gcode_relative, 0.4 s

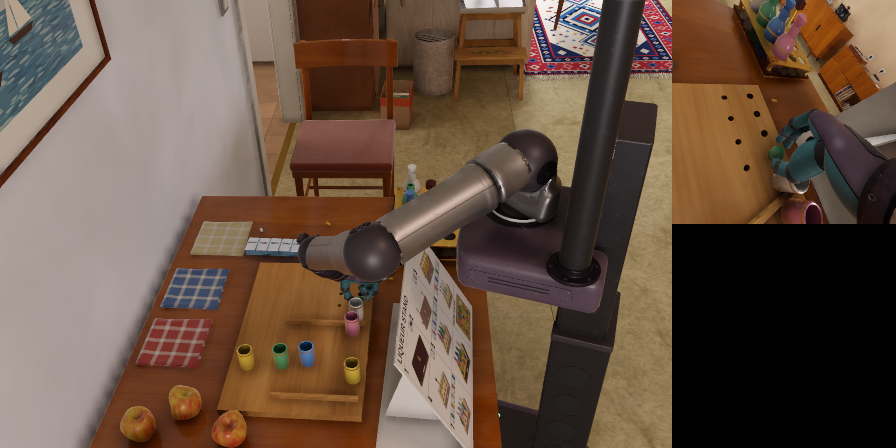R 414 -1 50, 0 0 -100, -55 -84 0, 24, tips 15 27 124, 24 67 126, 6 66 126, -10 40 66, -21 39 60. Base. Camera -72 1106 1200, 34 -72 -61, -92 -38 -7

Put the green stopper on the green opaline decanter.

G91 G1 X0.3 Y-0.4 Z-6.5 A0.0 B0.0 C0.0 S2.6
M100 (thumb) 0.9 6.7 -2.4
M100 (index) -0.9 -1.3 -1.4
M100 (middle) 0.0 -4.1 -2.0
M100 (ring) 0.0 -0.1 -2.5
M100 (little) 0.2 0.1 -2.6
